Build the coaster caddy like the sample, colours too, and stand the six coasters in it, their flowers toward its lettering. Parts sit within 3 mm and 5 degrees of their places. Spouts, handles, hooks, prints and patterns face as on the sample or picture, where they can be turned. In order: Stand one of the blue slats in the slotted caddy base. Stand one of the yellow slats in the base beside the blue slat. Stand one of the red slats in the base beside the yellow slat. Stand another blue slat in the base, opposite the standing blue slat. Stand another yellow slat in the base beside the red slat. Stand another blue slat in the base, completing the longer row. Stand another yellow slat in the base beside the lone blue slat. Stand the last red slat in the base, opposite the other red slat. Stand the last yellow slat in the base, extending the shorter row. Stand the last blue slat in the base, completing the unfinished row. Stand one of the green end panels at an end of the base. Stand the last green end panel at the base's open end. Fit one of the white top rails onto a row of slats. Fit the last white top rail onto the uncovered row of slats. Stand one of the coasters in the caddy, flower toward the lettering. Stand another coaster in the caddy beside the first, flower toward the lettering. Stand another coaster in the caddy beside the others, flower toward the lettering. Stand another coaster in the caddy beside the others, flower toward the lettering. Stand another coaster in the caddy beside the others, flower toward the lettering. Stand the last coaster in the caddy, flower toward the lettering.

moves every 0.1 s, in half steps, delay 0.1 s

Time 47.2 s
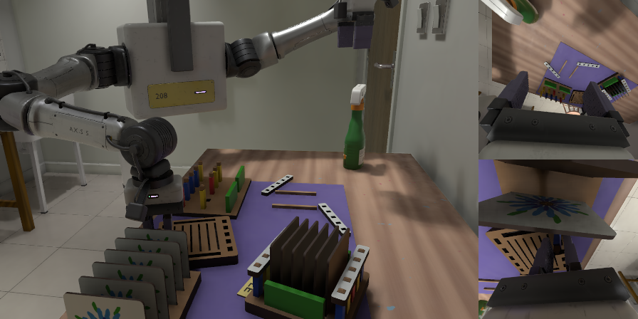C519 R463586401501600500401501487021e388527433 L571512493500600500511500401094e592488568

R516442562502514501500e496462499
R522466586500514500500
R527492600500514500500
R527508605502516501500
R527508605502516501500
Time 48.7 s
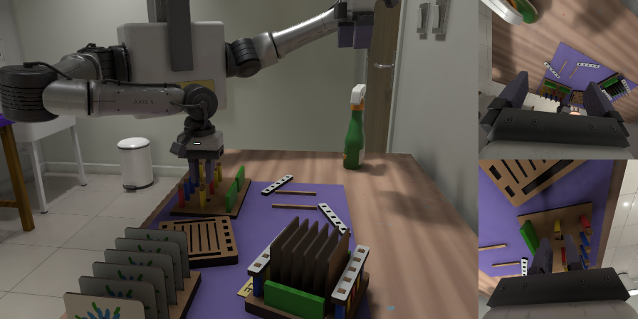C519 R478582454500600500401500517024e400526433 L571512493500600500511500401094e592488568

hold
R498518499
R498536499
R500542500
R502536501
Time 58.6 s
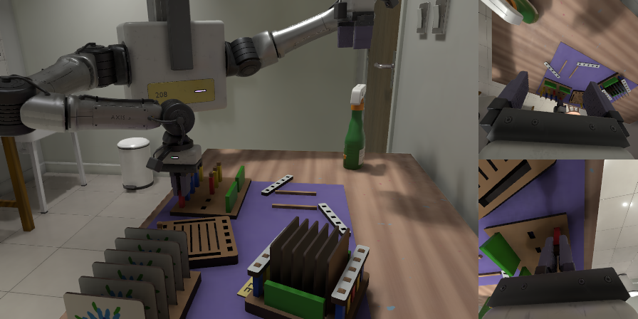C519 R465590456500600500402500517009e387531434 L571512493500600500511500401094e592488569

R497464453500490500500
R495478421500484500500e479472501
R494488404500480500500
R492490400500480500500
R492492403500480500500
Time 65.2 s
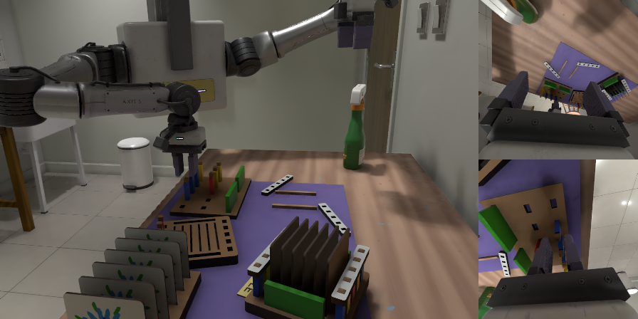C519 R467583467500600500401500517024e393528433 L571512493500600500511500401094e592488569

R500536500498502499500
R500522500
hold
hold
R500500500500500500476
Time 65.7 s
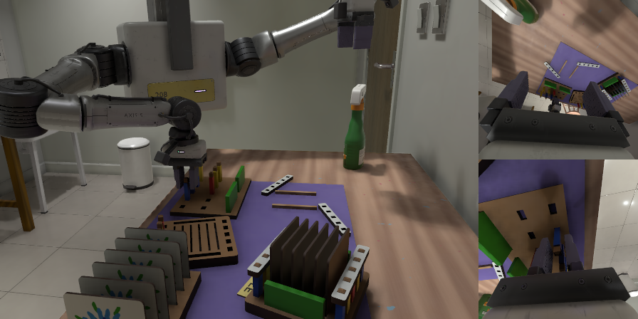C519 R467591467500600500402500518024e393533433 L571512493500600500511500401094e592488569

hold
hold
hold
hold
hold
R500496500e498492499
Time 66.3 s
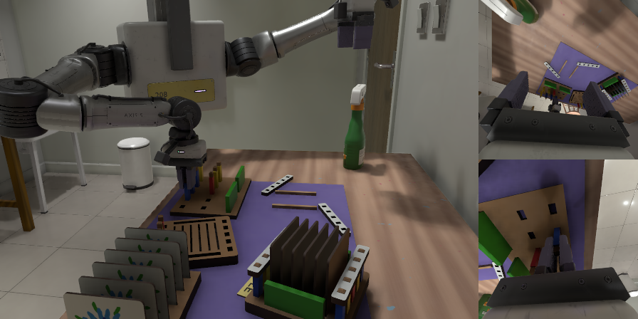C519 R467591467500600500402500518009e393533433 L571512493500600500511500401094e592488569

R501478496500498500500e501478498
R506460484500496500500
R521466453500492500500
R538482422500488500500
R546492406500486500500
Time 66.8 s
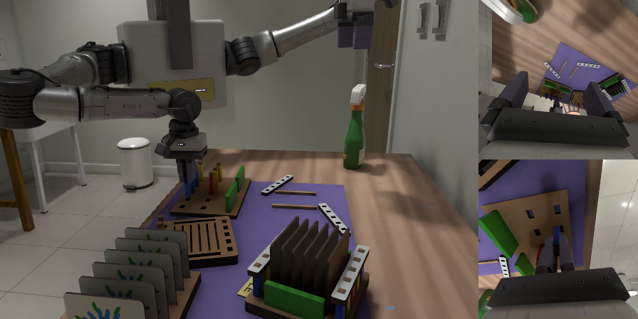C519 R468585462500600500401500515009e393528433 L571512493500600500511500401094e592487569

R546492403500486500500
R545494405500488500500e524492499
R545494405498488499500e531492500
R545494405498486499500e538492501
R545494405498486499500e543492502
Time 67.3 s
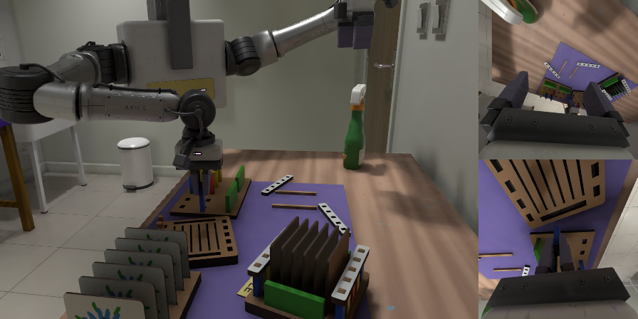C519 R481583435500600500400500502009e401526433 L571512493500600500511500401094e592487569

R545494405498486499500
R544494406498486499500
R543494411500488500500
R538498422500490500500
R526512446497492500500
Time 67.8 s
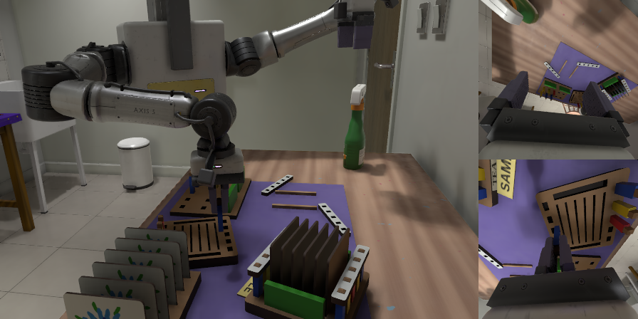C519 R492581411500600501401500490009e415526434 L571512493500600500511500401094e592487569

R513524472497494500500
R504520493
R501508498
hold
hold
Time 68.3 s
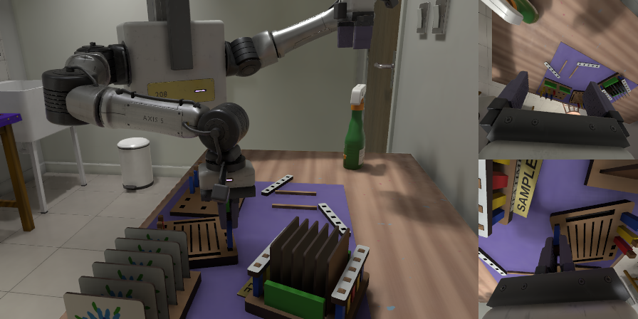C519 R494585405500600500401500486009e419528435 L571512493500600500511500401094e592487569

hold
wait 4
R499508502
R499514502
R498512499
R500506497
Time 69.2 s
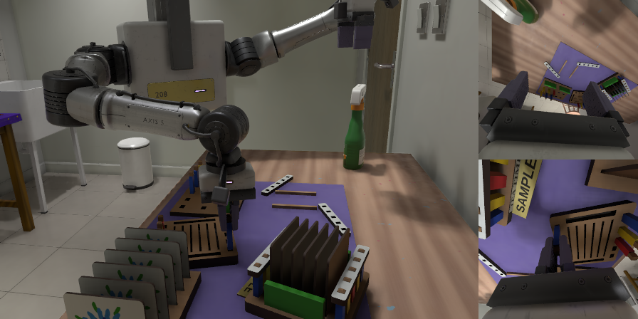C519 R494586405500600500401500486009e419529435 L571512493500600500511500401094e592487569

R500508500502500501500
R499514502
R499516504
hold
hold
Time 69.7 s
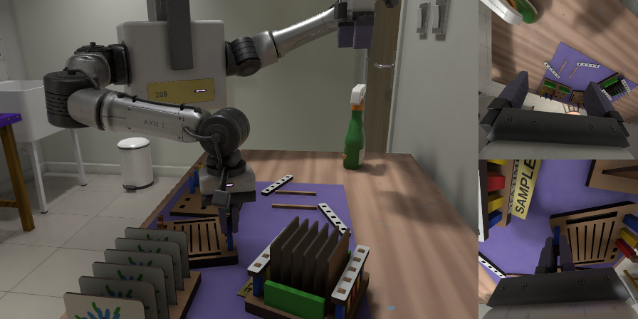C519 R494587405500600500401500486009e419530435 L571512492500600500511500401094e592487569

R496530505502500501500
R495548509e503518503
R494556511503500503500
R491560514505500504500
R491558514
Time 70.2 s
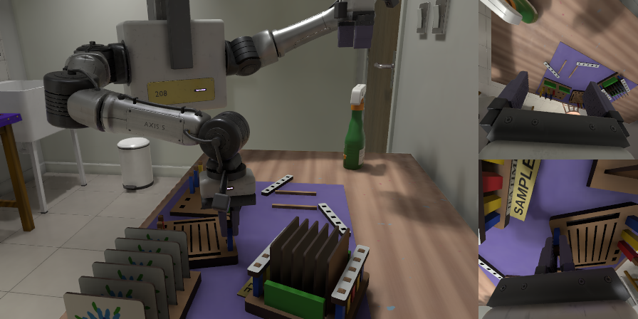C519 R494589405500600500401500486009e419530436 L571512492500600500511500401094e592487569

hold
hold
R495526506502500501500
R499504502500500500512
R500500500
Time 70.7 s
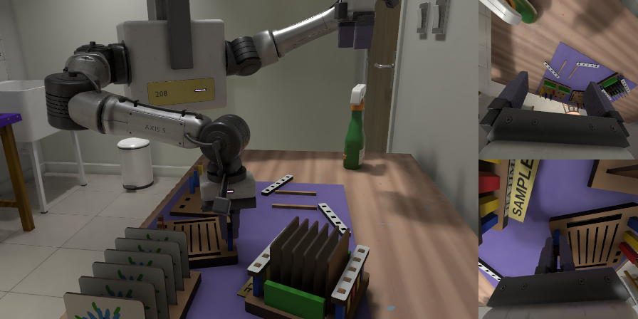C519 R494590405500600500401500486009e419531436 L571512492500600500511500401094e592487569

hold
R500500500
hold
hold
R500496500
R499476504
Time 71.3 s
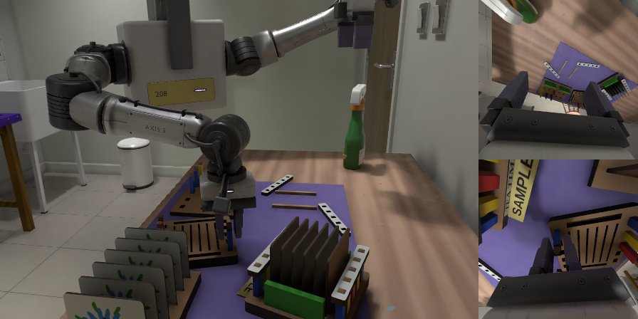C519 R494590405500600500401500486021e420531436 L571512493500600500511500401094e592487569

R497458516500502500500
R492464550500506500503
R487484585500510500500e461486491
R483496603500512500500e462490492
R482496607500512500500e471490494
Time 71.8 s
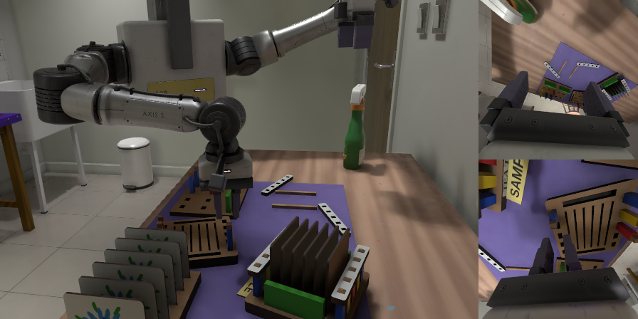C519 R493583415500600500400500490023e414527434 L571512493500600500511500401094e592487569

R485496607501512498500e475492495
R485496607501512498500
R482498607502512501500
R483494605502512501500
R485496607502512501500
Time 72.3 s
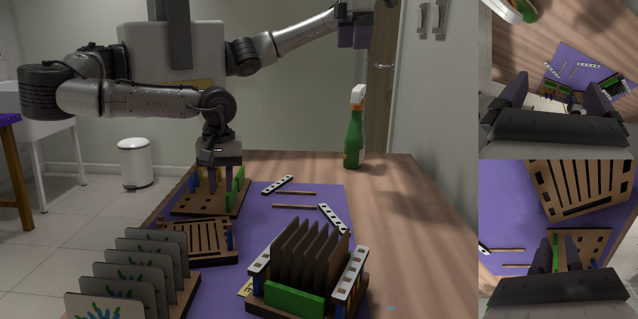C519 R489582443500600499400500501024e408525433 L571512493500600500511500401094e592487569

R485496607500512500500
R485496607500510500500e523500503
R486496605503510500500e526498503
R485494599503510500500
R486496589502510501500
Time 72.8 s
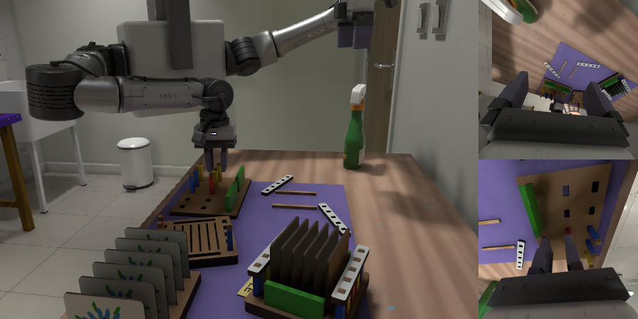C519 R485580470500600499401500511024e413526434 L571512493500600500511500401094e592487569

R491506565500508500500
R495516537500506500500
R497514516
R499506504
hold
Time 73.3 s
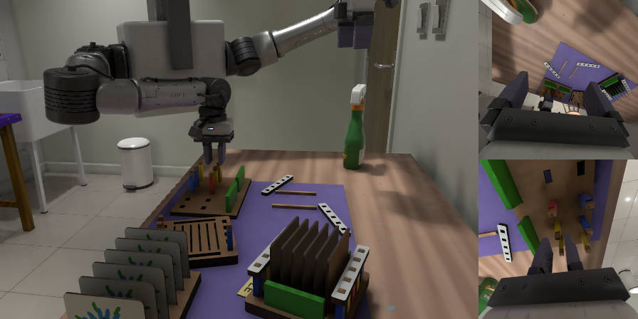C519 R483582485500600500402500518024e419528435 L571512493500600500511500401094e592487569

hold
hold
R500518500
R500536500
R499542502
R500536500
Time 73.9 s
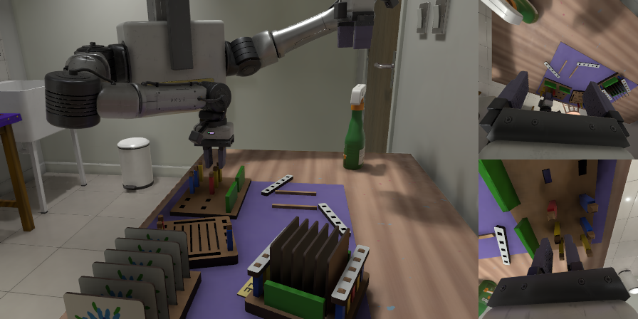C519 R483587485500600500402500518024e419532436 L571512493500600500511500401094e592487569

R500522500
hold
hold
R500500500500500500476
hold
hold
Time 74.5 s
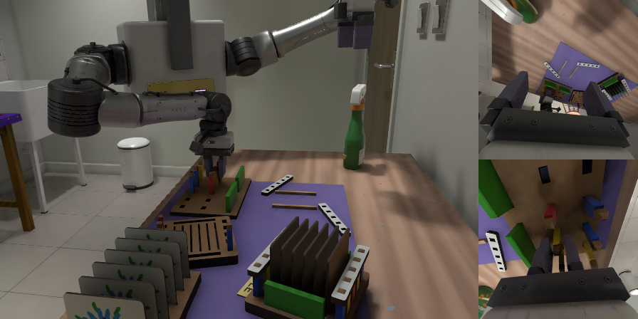C519 R483591485500600500402500518024e419534436 L571512493500600500511500401094e592487569

hold
hold
hold
R500496500
R500474500500498500500
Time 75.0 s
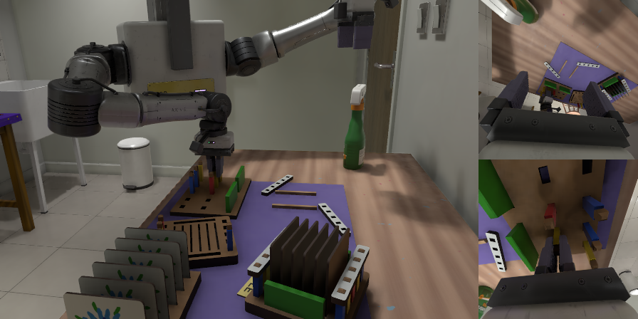C519 R483591485500600500402500518009e419534436 L571512493500600500511500401094e592487569

R501446498500496500500
R499416494500494500500e495444493
R496404486500490500500e488430493
R485424459500488500500
R475460427502488501500
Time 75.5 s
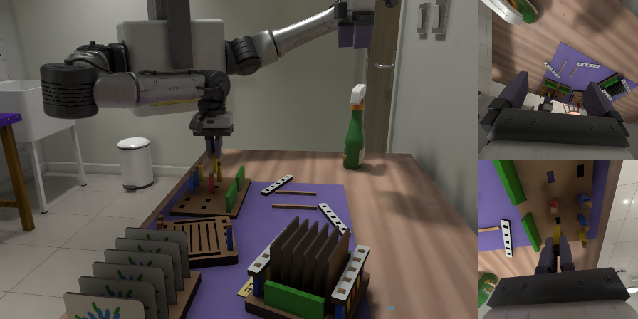C519 R483573483501600500401501512009e415521434 L571512493500600500511500401094e592487569

R467490405502490501500
R465512398500488500500
R463524397500488500500
R465526398500488500500
R465524398498490499500
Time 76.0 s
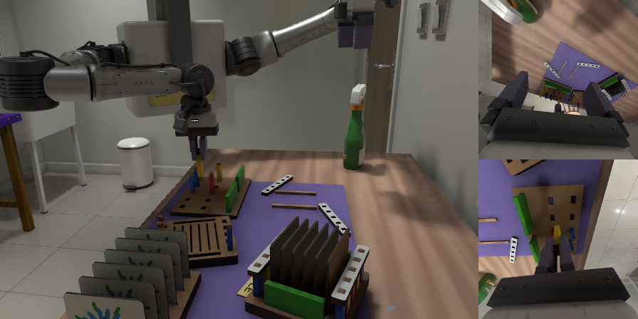C519 R474573458500600501400500501009e394522433 L571512493500600500511500401094e592487569

R466522397497490500500
R463524397499488502500
R465524398500488500500e462502505
R466522402500488500500
R472520412498490499500
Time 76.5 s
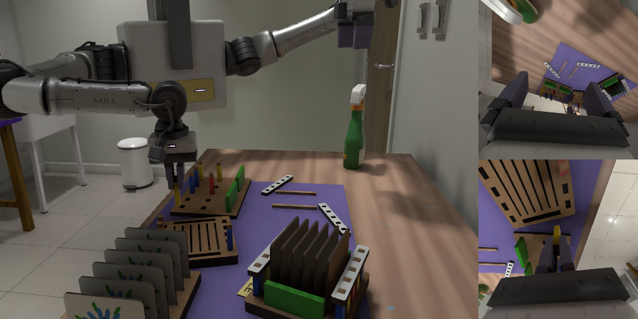C519 R464579432500600501400500491009e382524434 L571512493500600500511500401094e592487569

R480526442498494499500
R490530474498496499500
R498522493
hold
hold
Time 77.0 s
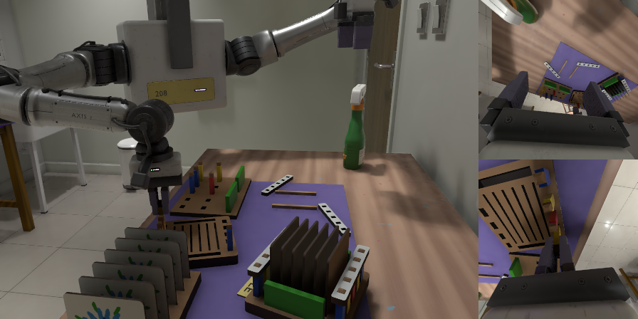C519 R460585421501600500401501486009e380527435 L571512493500600500511500401094e592487569

hold
hold
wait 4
R500506503500500503500
R499512504
R500510500
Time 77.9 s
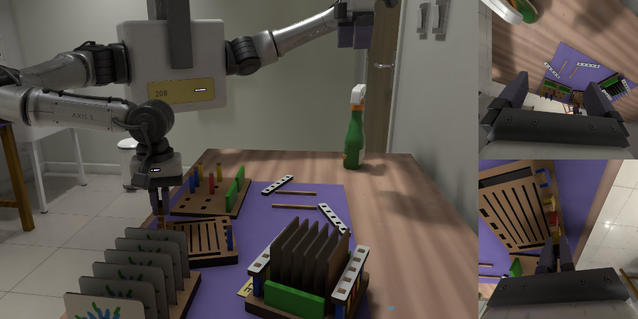C519 R460585421500600500401500486009e380527434 L571512493500600500511500401094e592487569

R500506497
R500510500
R497516503
R497516503502500501500
hold
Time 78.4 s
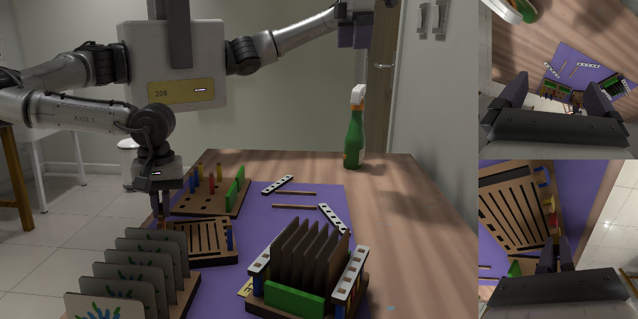C519 R460587421500600500401500486009e381528434 L571512492500600500511500401094e592487569

hold
hold
R496530507
R495546509
R493552512503500503500
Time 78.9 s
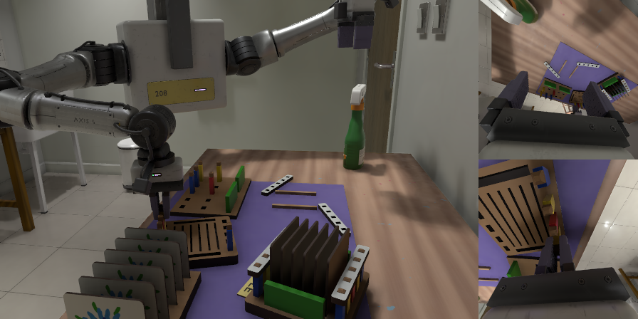C519 R460588421500600500401500486009e381528434 L571512492500600500511500401094e592487569

R491554514505500504500
R491548514
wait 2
R491546514
R490550515
hold
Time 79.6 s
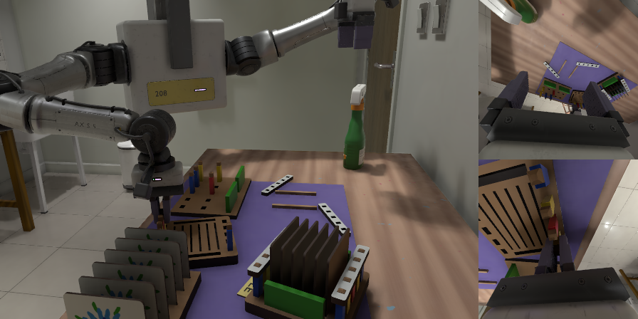C519 R460590422500600500401500486009e381530435 L571512492500600500511500401094e592487569

hold
R495526509503500503500
R499506502502500501512e504494498
R500502500
R500500500
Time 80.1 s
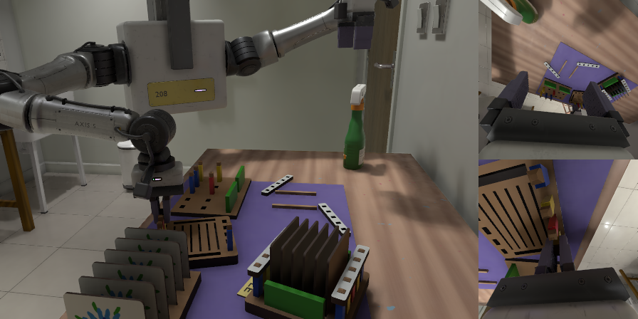C519 R460590422500600500401500486011e381529434 L571512493500600500511500401094e592487569

hold
R501496498
R500476500
R501452506500504500500
R505450535500510500500
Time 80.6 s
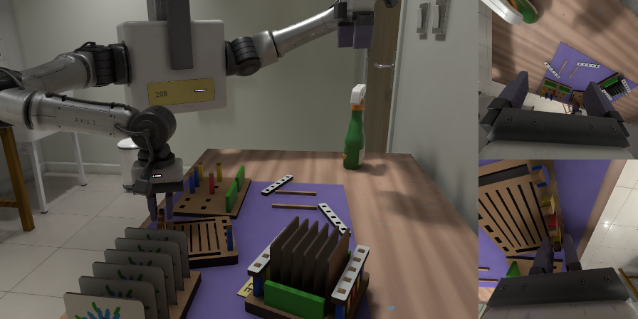C519 R460586422499600500401499487021e381528434 L571512493500600500511500401094e592487569

R510464570500514500503
R514484597500514500500
R515494608500514500500e518494497
R515500608500516500500
R515500608500516500500
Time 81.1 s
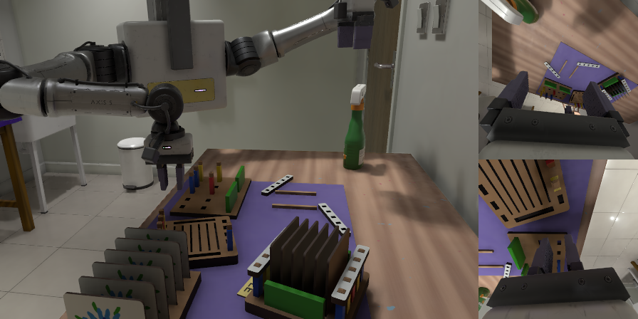C519 R463580443499600500400499499024e382524434 L571512493500600500511500401094e592487569

R516500609501516498500
R516500609501516498500
R514502602500516500500
R512504593502514501500
R507510563502510501500
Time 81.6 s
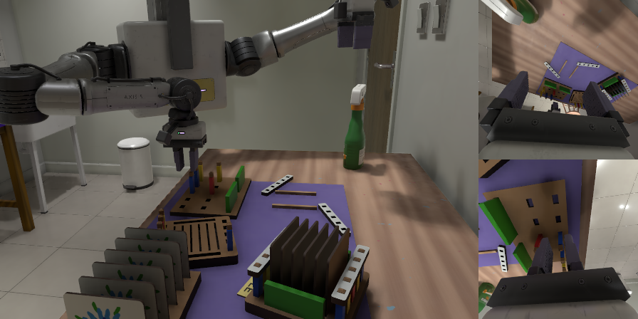C519 R468580470500600499401500513024e394527433 L571512493500600500511500401094e592487569

R505516535501506498500e524510502
R501514514
R500506503
hold
hold
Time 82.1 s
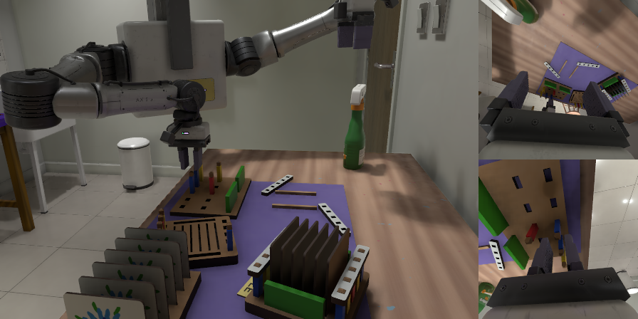C519 R469582477500600500401500517024e400529433 L571512493500600500511500401094e592487569

hold
R500518500
R500536500
R500542500
R500536500499502502500
R500522500
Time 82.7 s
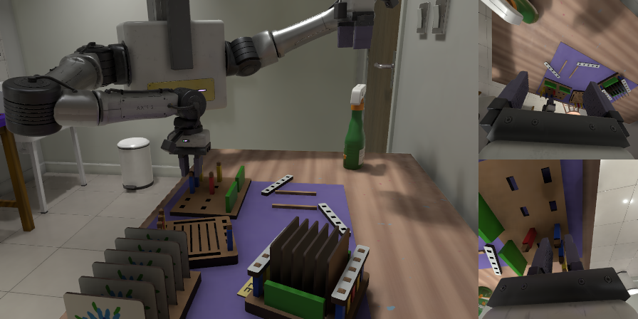C519 R469589477500600500401500517024e400534433 L571512493500600500511500401094e592487569

R500508500500500500500
hold
R497500500500500500476
hold
R500500500
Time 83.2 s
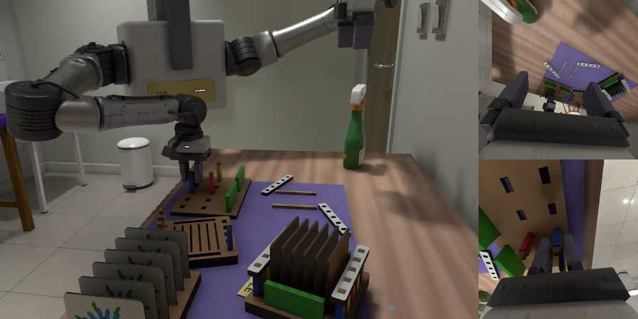C519 R468591477500600500402500518024e400534434 L571512493500600500511500401094e592487569

hold
hold
hold
R500496500
R499478492500498500500
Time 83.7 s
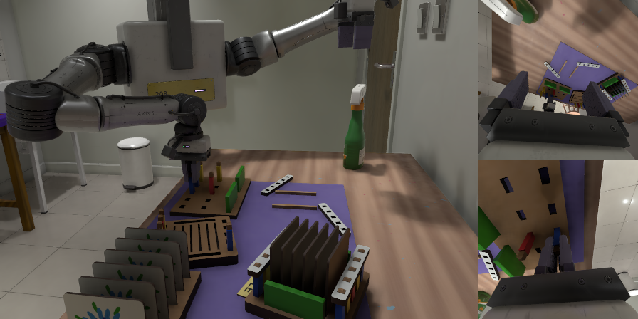C519 R468591477500600500402500518009e400534434 L571512493500600500511500401094e592487569

R497460479500494500500
R490464440500488500500
R484480406500484500500
R481490391500482500500e435472501
R481492391500480500500
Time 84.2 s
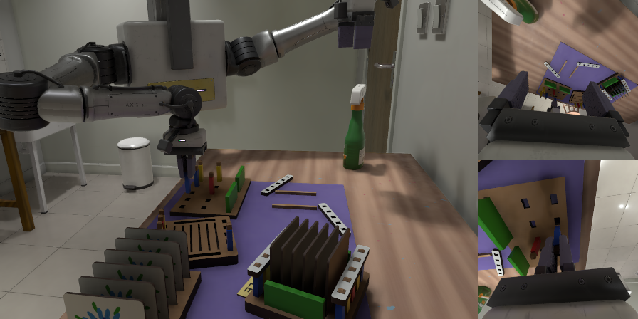C519 R466584466500600500401500510009e392529433 L571512493500600500511500401094e592487569

R482492389500480500500
R481492391500480500500
R480492395497482500500
R482494405497484500500
R489508434500488500500
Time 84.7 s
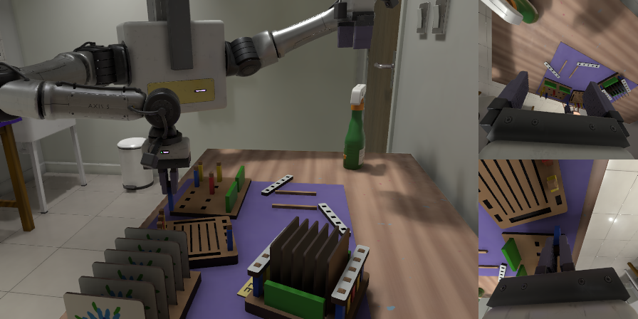C519 R460582435500600500400500491009e379525435 L571512493500600500511500401094e592487569

R495522465500492500500
R499520489
hold
hold
hold
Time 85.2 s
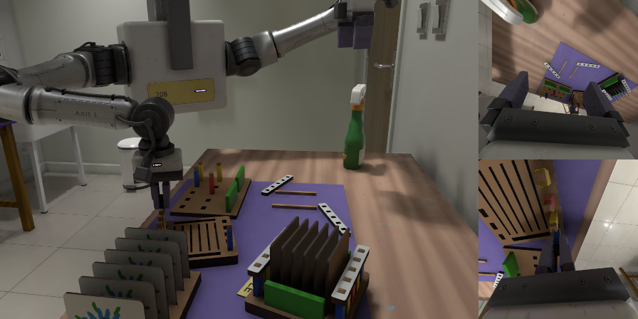C519 R459585428500600500401500486009e379526435 L571512493500600500511500401094e592487569

hold
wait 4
R499508502
R499512502
R500510500
R501506496
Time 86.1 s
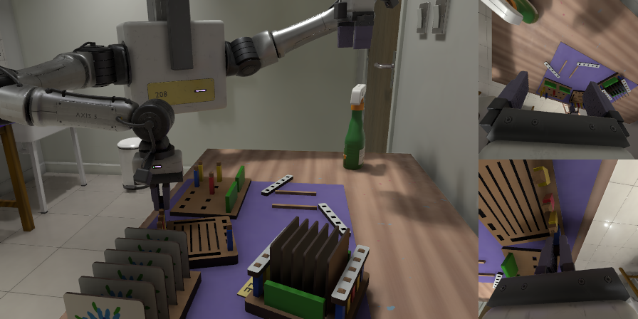C519 R459586428499600500401499486009e379527435 L571512493500600500511500401094e592487569

R500510500
R497516503e500500500
R496518505
hold
hold
